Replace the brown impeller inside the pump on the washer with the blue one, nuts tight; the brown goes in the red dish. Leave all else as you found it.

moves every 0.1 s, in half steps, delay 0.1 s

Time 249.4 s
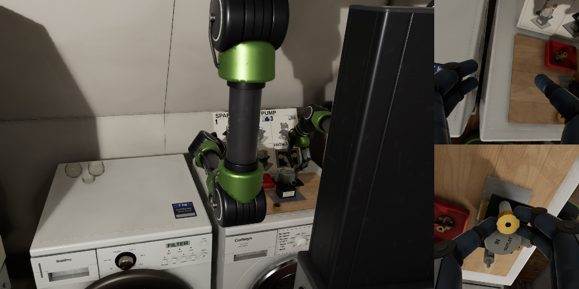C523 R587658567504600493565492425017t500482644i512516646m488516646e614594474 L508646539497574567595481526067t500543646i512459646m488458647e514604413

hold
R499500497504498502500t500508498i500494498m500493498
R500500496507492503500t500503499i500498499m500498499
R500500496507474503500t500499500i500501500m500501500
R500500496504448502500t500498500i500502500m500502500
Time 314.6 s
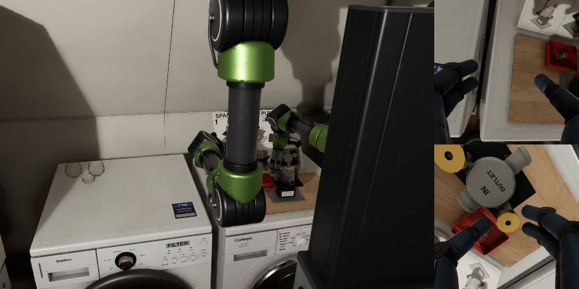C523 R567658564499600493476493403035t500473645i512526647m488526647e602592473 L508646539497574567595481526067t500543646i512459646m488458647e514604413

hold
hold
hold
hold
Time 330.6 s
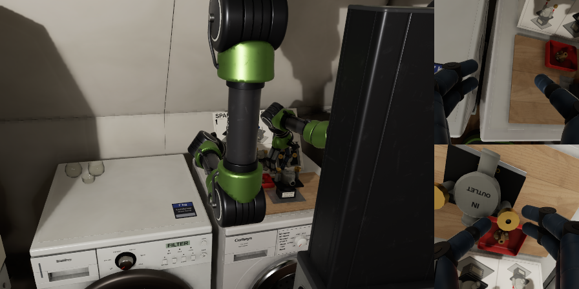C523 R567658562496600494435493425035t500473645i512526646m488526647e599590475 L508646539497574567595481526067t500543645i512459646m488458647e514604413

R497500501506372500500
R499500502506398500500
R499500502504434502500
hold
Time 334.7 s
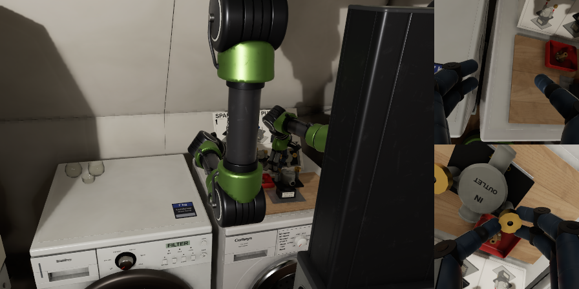C523 R567660562497600496435495424013t500486642i512519645m488514644e598590476 L508646539497574567595481526067t500543646i512459646m488458647e514604413

R505508493500516500500
R505508493500532500500
R505508493500542500500
R505508493500546500500
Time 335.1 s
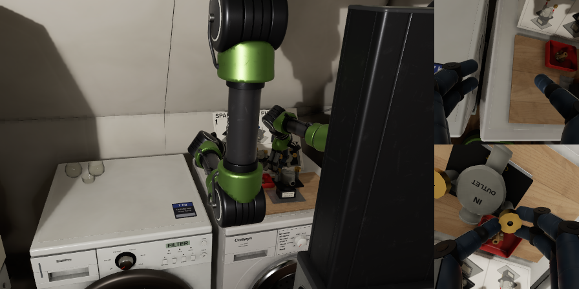C523 R567660562496600497427495432013t500486642i512519645m488514645e598589477 L508646539497574567595481526067t500543645i512459646m488458647e514604413

R505508493500536500500
hold
hold
hold
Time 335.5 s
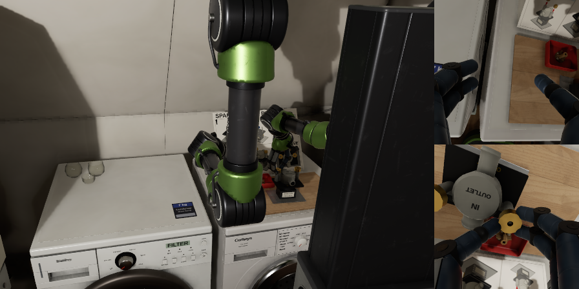C523 R568660562495600498418495443014t500486642i512519645m488514645e597587479 L508646539497574567595481526067t500543646i512459646m488458647e514604413

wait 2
R502506494t500517492i500481493m500485494
R502504494t500499500i500499500m500499500
R502502494t500499500i500501500m500501500
R504500495t500498500i500503500m500502500
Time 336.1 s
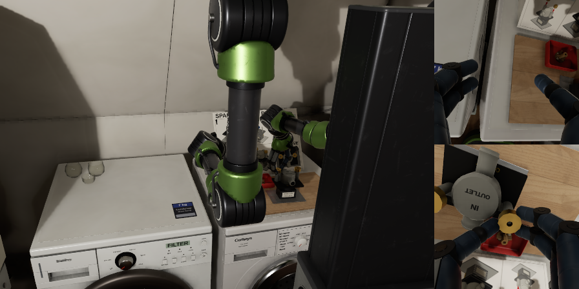C523 R567660562495600498417495444018t500483642i512521646m488516645e597587479 L508646539497574567595481526067t500543646i512459646m488458647e514604413

R504494495t500498500i500503500m500503500
R504484495t500491501i500508500m500511500
R505458493t500478503i500517501m500522501
R509434493503504503500i500514501m500521501
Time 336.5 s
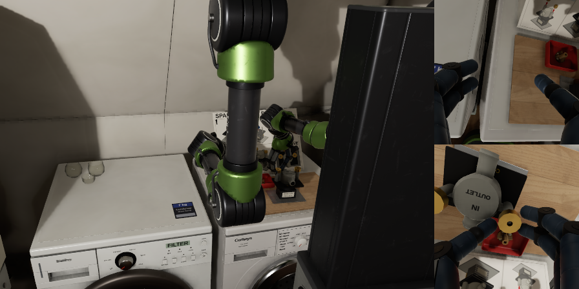C523 R568658562496600497417495445038t500473644i512529646m488527646e597588478 L508646539497574567595481526067t500543646i512459646m488458647e514604413

R530422484519514512500t500488502m500512501
R559424472537526522500m500503500
R587436456555538529500i500501500
R606444446567546532500m500499500
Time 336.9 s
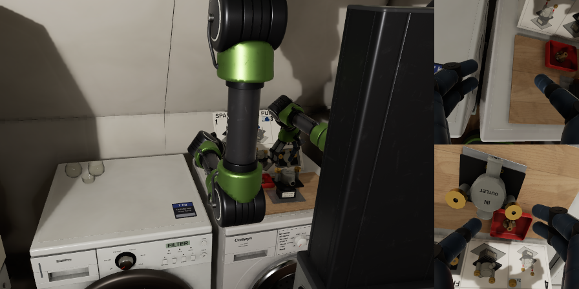C523 R574646559487598514412495453060t500461646i512538647m488539646e605596466 L508646539497574567595481526067t500543645i512459646m488458647e514604413

R612452444572550530500
R606458446572548525500
R585466455561540519500
R563476468549530512500
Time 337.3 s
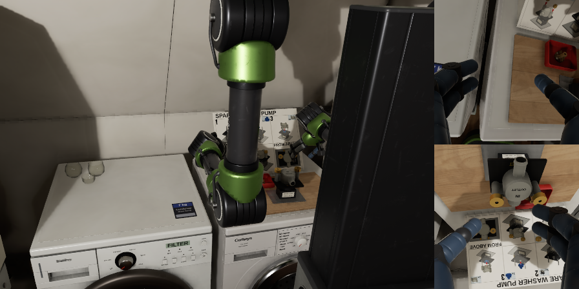C523 R591639552483583553403495476060t500461646i512538647m488538646e619603441 L508646539497574567595481526067t500543645i512459646m488458647e514604413

R541484480532518507500
R522492489518510503500
hold
hold
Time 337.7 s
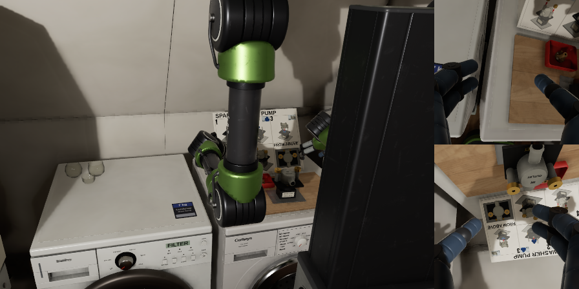C523 R596637550485574565402495483060t500461646i512538647m488538646e622604433 L508646539497574567595481526067t500543645i512459646m488458647e514604413

hold
hold
hold
hold
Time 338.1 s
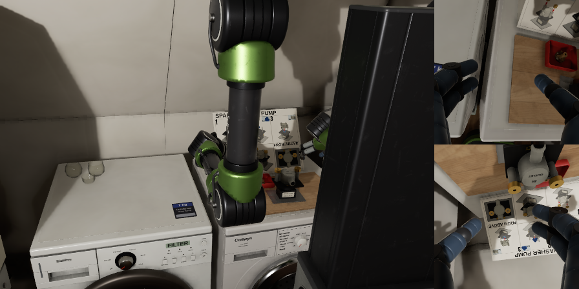C523 R596637550485574565402495483060t500461646i512538647m488538646e622604432 L508646539497574567595481526067t500543646i512459646m488458647e514604413

hold
hold
hold
hold
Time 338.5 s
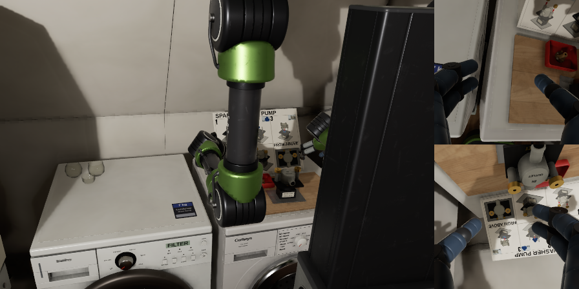C523 R596637550485574565402495483060t500461646i512538647m488538646e622604432 L508646539497574567595481526067t500543646i512459646m488458647e514604413

done
